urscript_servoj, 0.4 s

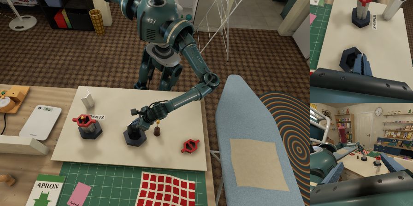R joints -4 77 55 119 -26 69 -43, 288 -261 515, 27 96 -12, 94 -24 24, 110. L joints 55 73 -52 87 -74 67 -47, 518 394 156, 37 -47 -80, -78 -62 0, 3. Torso joints 464. Base. Camera 716 764 980, -37 -40 -84, -76 65 2
servoj([-0.0676, 1.3489, 0.9526, 2.0749, -0.4477, 1.2006, -0.7523]) # right
rq_move(0) # right
servoj([0.9558, 1.2817, -0.9085, 1.5098, -1.2887, 1.1612, -0.8148]) # left
rq_move(247) # left
set_torso([0.464])
set_base([0.000, 0.000, 0.0000])

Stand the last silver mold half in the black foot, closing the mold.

servoj([0.9619, 1.2774, -0.9102, 1.5065, -1.2971, 1.1710, -0.8097]) # left
rq_move(213) # left
set_base([0.000, 0.000, 0.0001])
